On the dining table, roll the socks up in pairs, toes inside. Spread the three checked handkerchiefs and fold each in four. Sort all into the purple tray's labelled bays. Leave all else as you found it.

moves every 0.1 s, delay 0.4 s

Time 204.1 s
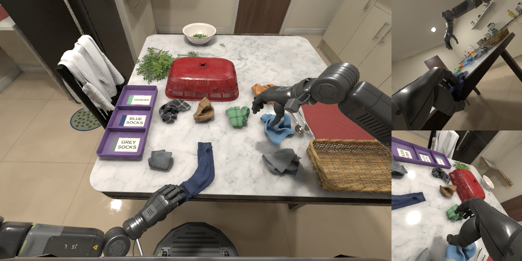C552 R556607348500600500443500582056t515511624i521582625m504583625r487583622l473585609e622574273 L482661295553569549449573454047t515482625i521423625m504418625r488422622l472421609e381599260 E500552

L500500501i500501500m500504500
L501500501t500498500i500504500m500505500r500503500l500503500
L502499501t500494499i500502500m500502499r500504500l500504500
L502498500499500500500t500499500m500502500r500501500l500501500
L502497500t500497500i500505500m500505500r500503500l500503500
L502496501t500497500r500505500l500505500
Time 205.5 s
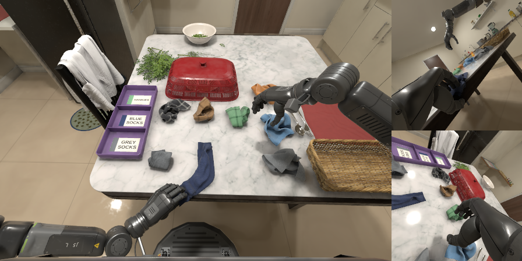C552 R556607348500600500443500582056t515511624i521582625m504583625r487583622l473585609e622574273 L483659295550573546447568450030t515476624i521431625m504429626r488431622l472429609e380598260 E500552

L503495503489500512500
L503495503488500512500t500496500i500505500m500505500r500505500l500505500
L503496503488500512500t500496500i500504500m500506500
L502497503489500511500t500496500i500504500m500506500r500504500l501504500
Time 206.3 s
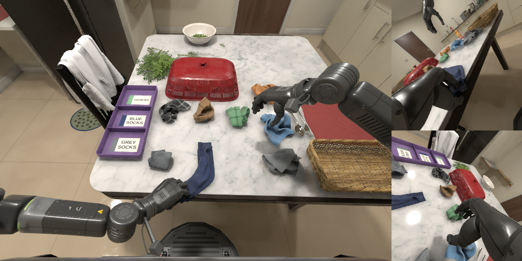C552 R556607348500600500443500582056t515511624i521582625m504583625r487583622l473585609e622574272 L485656296524595522431532435014t515467624i521440626m504437626r488440622l472438609e381592273 E500552

L501499502498500502500m500504500r500506500l500505500
L501499502t500496500i500505500m500505500l500505500
Lt500494500i500506500m500505500r500506499l500505500
Lt500493500i500507499m500505500l500504500
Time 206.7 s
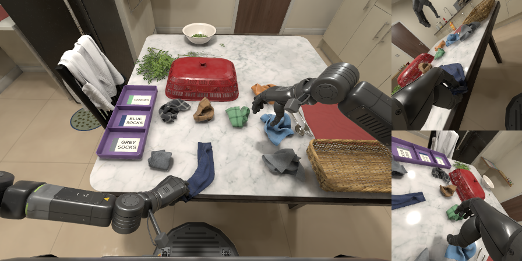C552 R556607348500600500443500582056t515511624i521582625m504583625r487583622l473585609e622574272 L485655297516598515429522434004t515462623i521444625m504442625r488445622l472443609e384590279 E500552

Li500507498m500506500r500502500
Lt501493498i499505498m500504499
Lt502483494i498511496m500504497
Lt503471489i498516494m501507496
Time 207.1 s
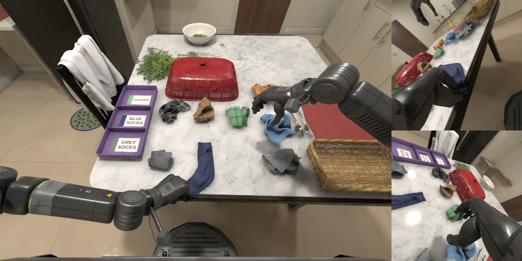C552 R556607348500600500443500582056t515511624i521582625m504583625r487583622l473585609e622574272 L485655297514598513428519433001t515463626i522446627m504447626r487452622l472449609e385589280 E500552

Lt505459481i497522490m501509495
hold
Li495521490
hold
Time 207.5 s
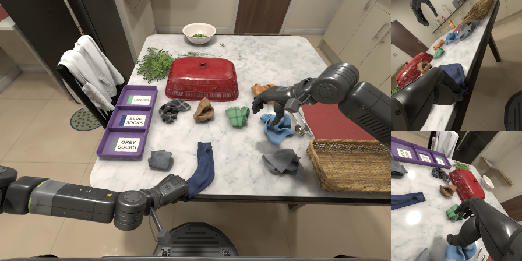C552 R556607348500600500443500582056t515511624i521582625m504583625r487583622l473585609e622574272 L486655297514598513428519433000t514464626i521448626m504449626r487453622l472451609e385589281 E500552

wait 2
L499499501498501501500
L498497502497503502500
L497496504497504503500
L496496505498504503500
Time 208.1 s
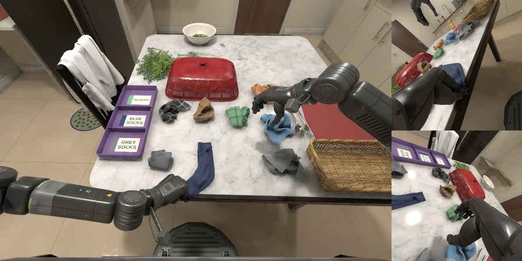C552 R556607348500600500443500582056t515511624i521582625m504583625r487583622l473585609e622574272 L486655297514598513428519433000t514461626i522447626m503449625r487453622l472451609e385589280 E500552

L495497506497506505500e502482516
L494498508495507507500e505476522
L493498511494508508500
L493499511494508508500
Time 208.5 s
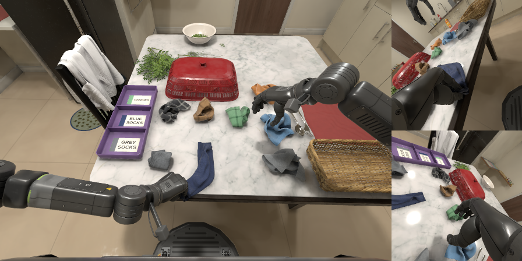C552 R556607348500600500443500582056t515511624i521582625m504583625r487583622l473585609e622574272 L484654299511599509424514436000t514461626i522447626m503449625r487453622l472451609e385585284 E500552

L494498510494508508500
L496498508494508508500
L498497505493505510500
L501497503493502512500
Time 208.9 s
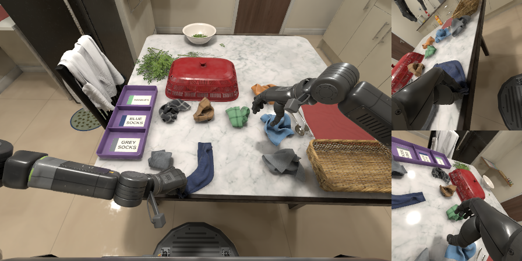C552 R556607348500600500443500582056t515511624i521582625m504583625r487583622l473585609e622574272 L481654302501600501417502444000t514461626i522447626m503449625r487453622l472451609e387576292 E500552

L503496502492500514500
L503495502492500514500
L503495501492500514500
L503495501492500514500
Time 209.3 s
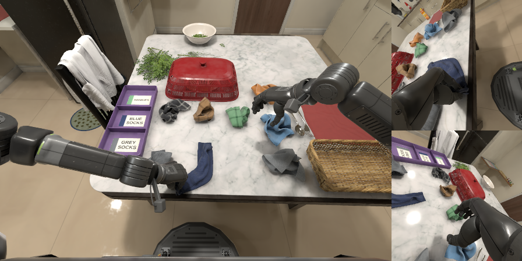C552 R556607348500600500443500582056t515511624i521582625m504583625r487583622l473585609e622574272 L480653304487599492414485451000t514461626i522447626m503449625r487453622l472451609e395566302 E500552

L504496501492500514500e535484518
L504497501492500514500e534487515
L503499501492500514500e534492512
L503499502492500514500
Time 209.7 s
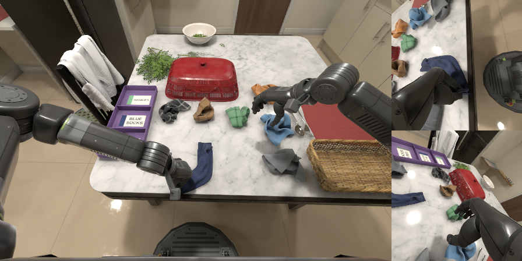C553 R556608348500600500443500582056t515511624i521582625m504583625r487583622l473585609e622574272 L481651305468593481420462454000t514461626i522447626m503449625r487453622l472451609e408559311 E500552

L504500502492500514500
L505500501492500514500e527509505
L503500500495500509500e518508503
hold
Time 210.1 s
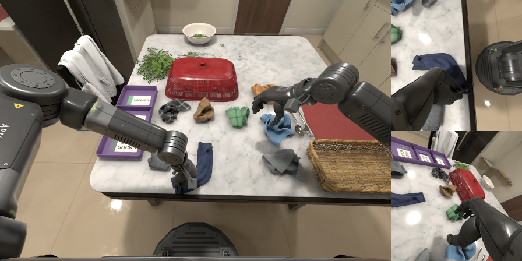C552 R556608348500600500443500582056t515511624i521582625m504583625r487583622l473585609e622574272 L481651305452583472428444459000t514461626i522447626m503449625r487453622l472451609e418556315 E500552

hold
hold
hold
hold
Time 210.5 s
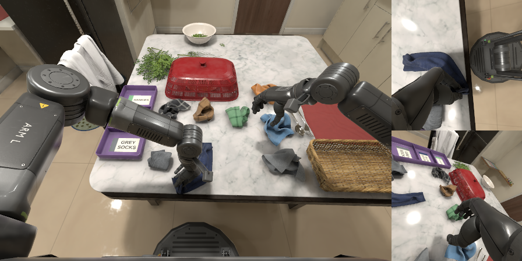C553 R555607348500600500443500582056t515511624i521582625m504583625r487583622l473585609e622574272 L483650305440572465438430464000t514461626i522447626m503449625r487453622l472451609e429557317 E500552

hold
L499499499
L499499498
hold
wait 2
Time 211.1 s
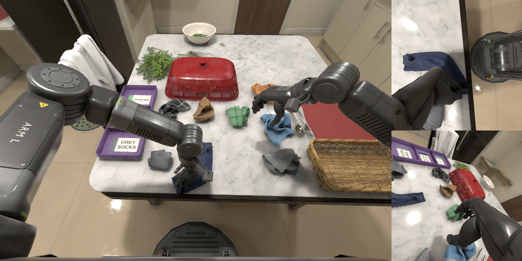C553 R555607348500600500443500582056t515511624i521582625m504583625r487583622l473585609e622574272 L483650306440572465438430464000t514461626i522447626m503449625r487453622l472451609e429557317 E500552

L500500500501500498500
L501501501502501496500t505463482
L502501501504501493500t504471487i497517493m501506497r500498500l500498500
L502501500505500491500t502486495i498508497m501502499r500496500l500496500
L502501500506500489500t501502498i500496499m501493500r500493500l500491500
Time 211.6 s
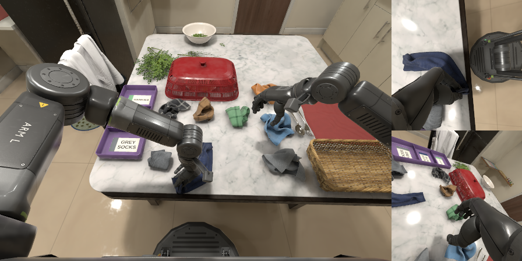C553 R556607348500600500443500582056t515511624i521582625m504583625r487583622l473585609e622574272 L483650305440573466437431464000t514461626i522447626m503449625r487453622l472451609e429557317 E500552

L501501500506500489500t502498499i501501499m500498500r500496500l500496500
L501501500506500489500t502503499i500493499m500494500r500492500l500494500
L501501500506500489500i500497499m500497500r500496500
L501500500507500489500t501508499i500492498m500493500r500492500l500493500
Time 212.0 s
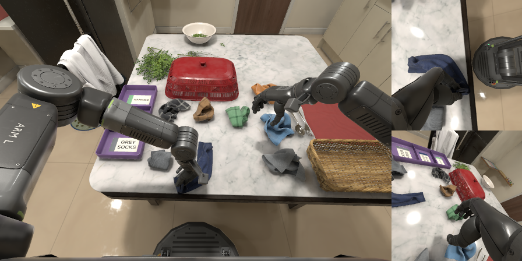C553 R555607348500600500443500582056t515511624i521582625m504583625r487583622l473585609e622574272 L484651306449581471429442460000t514461625i521446626m504447625r488449622l472447609e423557316 E500552

L501500501507500488500t500503500i500499500m500498500r500497500l500497500
L500500500507500488500t499505500i500496501m500495500r500494500l500494500
L500500500507499488500t499504501i500497501m500496500l500495500
L500500500507499488500t500505500i500496500m500495500r500495500l500495500
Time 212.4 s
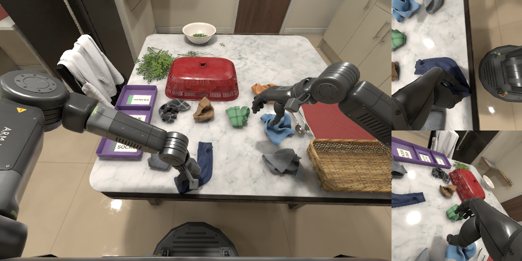C553 R556607348500600500443500582056t515511624i521582625m504583625r487583622l473585609e622574272 L486652307463590479421457456009t516465624i521441625m504441625r488442622l472440609e415559314 E500552

L500501500507500488500t500502500i500498500m500498500r500498500
L499501499507500488500t500503500i500496500m500497500r500496500l500497500
L499500499506500489500i500497500m500497500
L499499499504500493500r500498500
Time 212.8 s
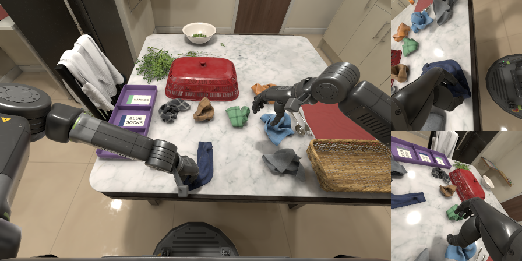C553 R556607348500600500443500582056t515511624i521582625m504583625r487583622l473585609e622574272 L487653308479597488416476452019t515470624i521436625m504436625r487436622l472433609e406564309 E500552

hold
hold
hold
hold
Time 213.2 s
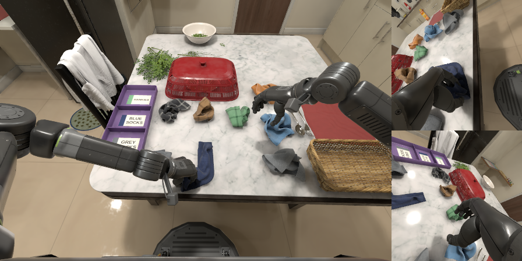C553 R556607348500600500443500582056t515511624i521582625m504583625r487583622l473585609e622574272 L488653308493600496413492451025t515473624i521433625m504433625r487432622l472431609e398570303 E500552

hold
L499500499500503500500t500498500r500504500l500503500
L499500498500505500500t501493499i500503500m500502500r500506500l500505500
L498500497500506500500t500497500i500502500r500502500l501502500e502492503
L498499497500506500500t500496500i500505500m500505500r500504500l501504500
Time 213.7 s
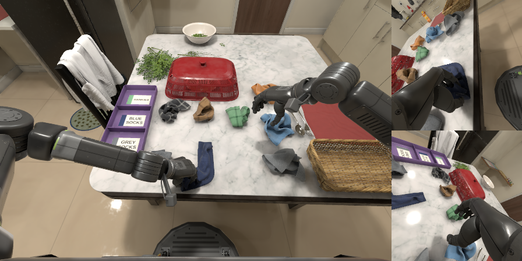C553 R556607348500600500443500582056t515511624i521582625m504583625r487583622l473585609e622574272 L488653308493600496413492451025t515473624i521433625m504432625r487432622l472431609e398570303 E500552

L498499498500507500500i500505500m500505500
L497500498500507500500t500496500i500505500m500505500r500505500l500505500
L498499498499507501500t500496500i500505500m500505500
L498499498499507503500t500494498i500503499m500502499r500505500l500505500
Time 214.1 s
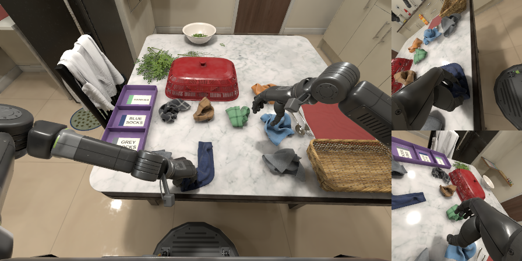C553 R556607348500600500443500582056t515511624i521582625m504583625r487583622l473585609e622574272 L487653308493600496411492456019t515469624i521435625m504434625r487436622l472434609e398568304 E500552

L498499499499507504500t500499500i500502500m500502500r500502500l500502500
L497499499499507503500t500497500i500504500m500505500r500506500l500505500
Lt500499501m500504500r500506500l500505500
Lt500497500i500505500m500505500r500506500l500505500
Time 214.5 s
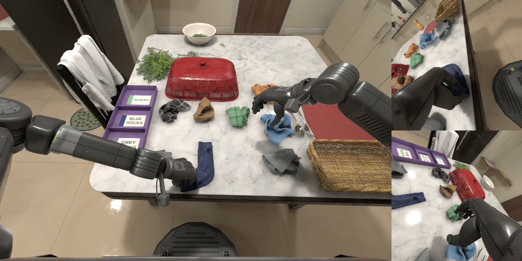C553 R556607348500600500443500582056t515511624i521582625m504583625r487583622l473585609e622574272 L487654307492600497407492465010t515465624i521441625m504440625r487441622l473439609e399565305 E500552

Lt500496500i500505500m500505500r500506500l500506500
Lt500495500i500506500m500505500l500505500
Lt500494500i500507499m500506500
Lt500493500i499507498m500506500
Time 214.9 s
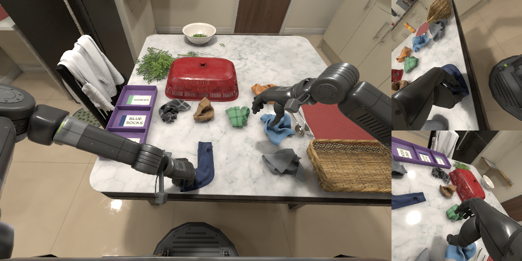C553 R556607348500600500443500582056t515511624i521582625m504583625r487583622l473585609e622574272 L486653307488599497405487473003t515462624i521445625m504445625r487447622l472444609e402560308 E500552

Lt501486496i499509497m501504498
Lt502474490i498515494m501507496
Lt504463483i497521491m501511494
Lt504461481i496522490m501512494
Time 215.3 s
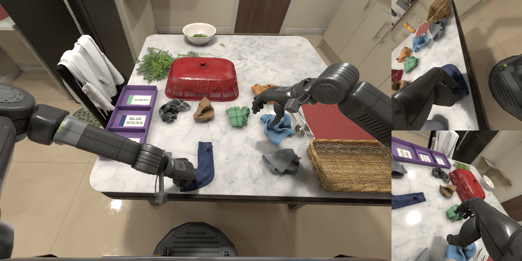C553 R556607348500600500443500582056t515511624i521582625m504583625r487583622l473585609e622574272 L486653307488599496405487473000t515463626i522448626m504449627r487453622l472451609e402560308 E500552

hold
Lm502511494
hold
hold
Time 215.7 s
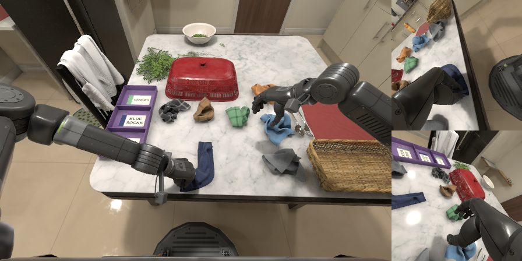C553 R556607348500600500443500582056t515511624i521582625m504583625r487583622l473585609e622574272 L486653307488599496405487473000t515462626i523449626m503450626r487453622l472451609e402560308 E500552

L502495501498500506500
L504492502496499512500e529481516
L507490503496499515500e533484516
L508491502496499515500
L509493503496500516500
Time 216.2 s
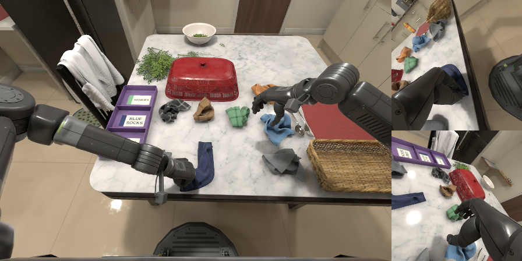C553 R556607348500600500443500582056t515511624i521582625m504583625r487583622l473585609e622574272 L486653307488599496405487473000t514461626i522449626m503450627r487453622l472451609e402560308 E500552

L510494504496500516500
L512496504495500517500e539498509
L512497503495500515500e533509505
L511499502496500511500e525512503
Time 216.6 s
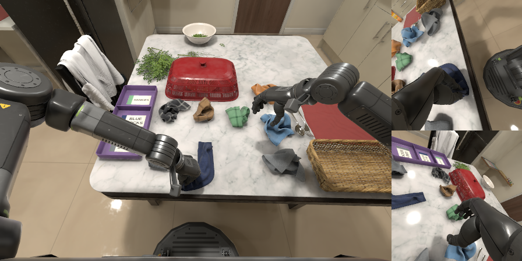C553 R556607348500600500443500582056t515511624i521582625m504583625r487583622l473585609e622574272 L488650308467594490410465473000t514461626i522449626m503450626r487453622l472451609e419551315 E500552

L508501502498500507500e518510502
L507504501499500505500e514513501
L506505502499500504500e512513500
L504504501499500503500e508510499
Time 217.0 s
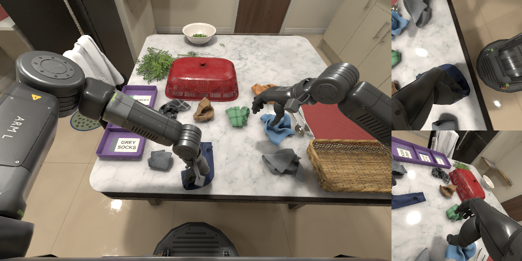C553 R556608348500600500443500582056t515511624i521582625m504583625r487583622l473585609e622574272 L491649309449584484419446476000t514461626i522449626m503450626r487453622l472451609e430552318 E500552

L501502499500500501500
hold
L499499499
hold
